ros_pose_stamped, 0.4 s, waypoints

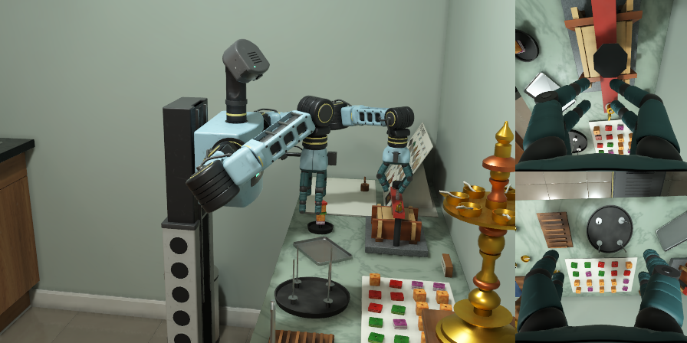R 318 -329 294, 0 0 -100, 0 100 0, 112, tips 19 -66 131, 19 66 131, -19 66 131, -19 -66 131. L 532 115 198, 0 1 -100, 99 -10 0, 26, tips 18 19 130, 19 -23 131, -19 -23 131, -19 22 131. Base. Camera 442 -1689 776, -18 94 -29, 98 19 0
right_pose: {position: {x: 0.3182, y: -0.3294, z: 0.2944}, orientation: {x: 0.000, y: -1.000, z: -0.001, w: 0.000}}
right_gripper: {position: 0.1117}
right_thumb: {thumb_x: 0.0186, thumb_y: -0.0659, thumb_z: 0.1311}
right_index: {index_x: 0.0186, index_y: 0.0657, index_z: 0.1312}
right_middle: {middle_x: -0.0186, middle_y: 0.0657, middle_z: 0.1312}
right_ring: {ring_x: -0.0186, ring_y: -0.0657, ring_z: 0.1312}
left_pose: {position: {x: 0.5315, y: 0.1147, z: 0.1978}, orientation: {x: -0.742, y: -0.671, z: -0.003, w: 0.004}}
left_gripper: {position: 0.0257}
left_thumb: {thumb_x: 0.0181, thumb_y: 0.0190, thumb_z: 0.1304}
left_index: {index_x: 0.0186, index_y: -0.0228, index_z: 0.1307}
left_middle: {middle_x: -0.0186, middle_y: -0.0234, middle_z: 0.1311}
left_ring: {ring_x: -0.0186, ring_y: 0.0225, ring_z: 0.1313}
base: {forward: 0.0000, left: 0.0000, turn_left: 0.000}

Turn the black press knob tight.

right_pose: {position: {x: 0.3188, y: -0.3290, z: 0.2943}, orientation: {x: 0.000, y: -1.000, z: 0.000, w: 0.001}}
left_pose: {position: {x: 0.5334, y: 0.1145, z: 0.1969}, orientation: {x: -0.740, y: -0.673, z: 0.002, w: 0.003}}
left_gripper: {position: 0.0302}
left_thumb: {thumb_x: 0.0181, thumb_y: 0.0228, thumb_z: 0.1309}
left_index: {index_x: 0.0186, index_y: -0.0226, index_z: 0.1306}
left_middle: {middle_x: -0.0186, middle_y: -0.0236, middle_z: 0.1311}
left_ring: {ring_x: -0.0186, ring_y: 0.0236, ring_z: 0.1315}
base: {forward: 0.0001, left: 0.0006, turn_left: 0.000}
